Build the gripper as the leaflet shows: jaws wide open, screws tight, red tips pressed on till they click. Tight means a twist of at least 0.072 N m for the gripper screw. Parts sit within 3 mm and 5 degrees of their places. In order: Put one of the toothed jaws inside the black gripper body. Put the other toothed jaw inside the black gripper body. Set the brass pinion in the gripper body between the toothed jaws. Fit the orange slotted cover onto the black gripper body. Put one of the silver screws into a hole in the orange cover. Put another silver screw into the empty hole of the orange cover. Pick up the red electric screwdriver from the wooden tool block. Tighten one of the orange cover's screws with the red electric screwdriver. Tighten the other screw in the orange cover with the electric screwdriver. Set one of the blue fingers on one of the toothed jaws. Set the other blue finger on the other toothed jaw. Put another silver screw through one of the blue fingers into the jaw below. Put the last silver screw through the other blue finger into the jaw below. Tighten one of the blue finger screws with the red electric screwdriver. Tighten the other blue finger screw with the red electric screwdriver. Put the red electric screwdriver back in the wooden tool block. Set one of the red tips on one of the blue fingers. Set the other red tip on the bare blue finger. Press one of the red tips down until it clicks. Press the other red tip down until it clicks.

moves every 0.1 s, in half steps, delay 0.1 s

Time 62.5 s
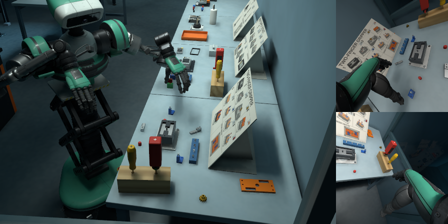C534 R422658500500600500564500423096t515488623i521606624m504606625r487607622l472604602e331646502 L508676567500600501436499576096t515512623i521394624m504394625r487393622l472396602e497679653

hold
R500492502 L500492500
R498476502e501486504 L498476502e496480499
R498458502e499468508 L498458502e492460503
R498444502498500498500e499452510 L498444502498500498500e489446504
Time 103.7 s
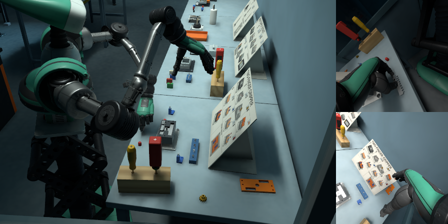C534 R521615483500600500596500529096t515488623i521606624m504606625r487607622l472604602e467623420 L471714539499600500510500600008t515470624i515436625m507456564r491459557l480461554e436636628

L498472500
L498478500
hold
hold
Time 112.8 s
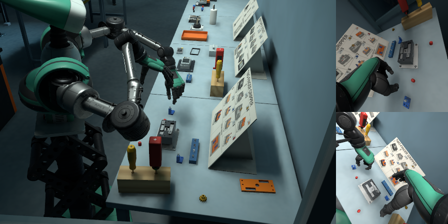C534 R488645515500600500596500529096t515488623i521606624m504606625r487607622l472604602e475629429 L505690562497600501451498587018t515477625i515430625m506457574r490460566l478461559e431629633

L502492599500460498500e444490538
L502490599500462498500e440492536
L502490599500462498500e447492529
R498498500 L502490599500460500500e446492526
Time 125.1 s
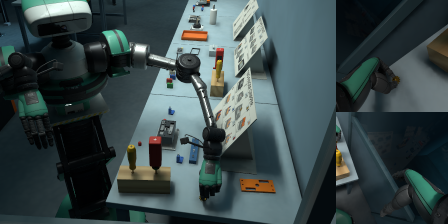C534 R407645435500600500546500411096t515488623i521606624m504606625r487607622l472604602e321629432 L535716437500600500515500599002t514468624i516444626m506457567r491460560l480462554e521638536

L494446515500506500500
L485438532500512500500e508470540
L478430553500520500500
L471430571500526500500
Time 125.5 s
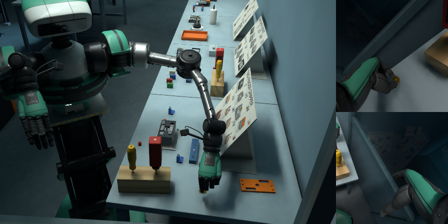C534 R407645435500600500546500411096t515488623i521606624m504606625r487607622l472604602e321629432 L534706440500600500519500598002t514468624i516444626m506457567r491460560l480462554e522634541

L468434582502530500500
L466438584502532500500
L463454590502532500500
L460474595502532500500
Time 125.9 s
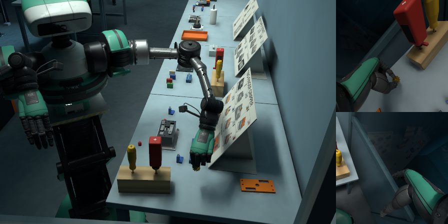C534 R407645435500600500546500411096t515488623i521606624m504606625r487607622l472604602e321629432 L527693455501600500538500593002t514468624i516444626m506457567r491460560l480462554e523630557

L459490601502532502500
L459498603502532502500
L459500603502532502500
L457502603502532500500e467498576
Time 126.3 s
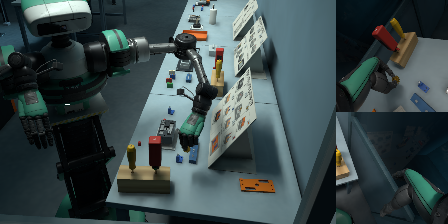C534 R407645435500600500546500411096t515488623i521606624m504606625r487607622l472604602e321629432 L519689475501600500557500582002t514468624i516444626m506457567r491460560l480462554e519629574

L456502605502532500500e462502577
L456504605502530500500e459506575
L457504603502530502500
L457506603502532502500
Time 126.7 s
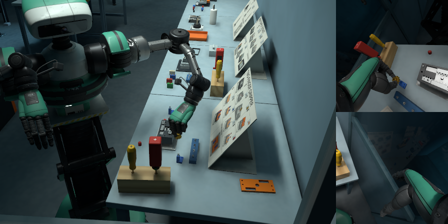C534 R407645435500600500546500411096t515488623i521606624m504606625r487607622l472604602e321630432 L510690496501600500573499568002t514468624i516444626m506457567r491460560l480462554e511629590

L458514605504532503500
L461514597502530500500
L471524571502522500500
L482530540502512502500
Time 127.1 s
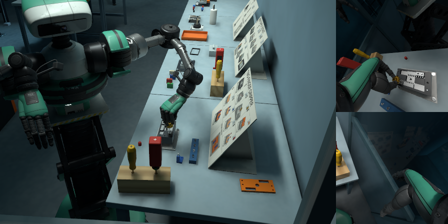C534 R407645435500600500546500411096t515488623i521606624m504606625r487607622l472604602e321630432 L502691516501600499586499551002t514468624i516444626m506457567r491460560l480462554e500628603

L493524517502506502500
L499510506
hold
hold
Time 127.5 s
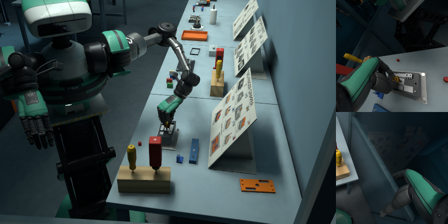C534 R407645435500600500546500411096t515488623i521606624m504606625r487607622l472604602e321630432 L499696521500600500589500546002t514468624i516444626m506457567r491460560l480462554e497627605

hold
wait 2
L502502500502492502500
L502506502501484504500
L499508504501480506500
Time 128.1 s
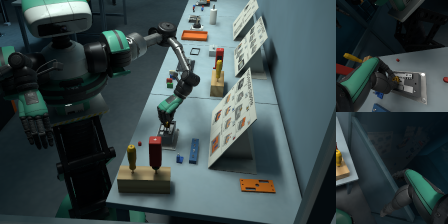C534 R407645435500600500546500411096t515488623i521606624m504606625r487607622l472604602e321630432 L499696521500600500588500547002t514468624i516444626m506457567r491460560l480462554e497627605

L499508504501482506500
L500504502501488504500e493506505
hold
hold
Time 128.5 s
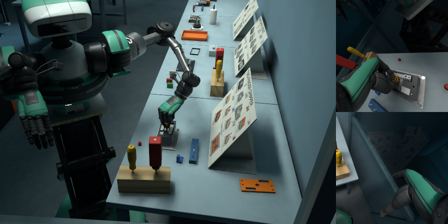C534 R407645435500600500546500411096t515488623i521606624m504606625r487607622l472604602e321630432 L499697522496600501582503558002t514468624i516444626m506457567r491460560l480462554e495627607

hold
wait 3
L500502500500498500500
L500506500502496500500
L500506498502496500500
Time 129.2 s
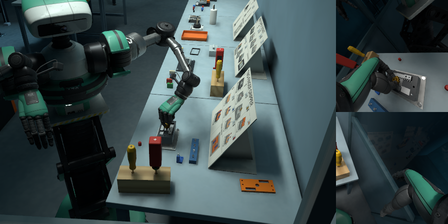C534 R407645435500600500546500411096t515488623i521606624m504606625r487607622l472604602e321630432 L499698522496600501581503559002t514468624i516444626m506457567r491460560l480462554e495627607

L500504498
L500504500
hold
L500502500
